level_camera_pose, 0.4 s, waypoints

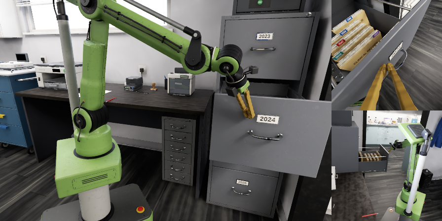R 326 259 716, 49 82 29, 52 -1 -85, 0. Camera 1171, 0 32 95, 100 0 0
R581565429549582529552499415000

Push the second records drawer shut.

R588565449550581530553500415000
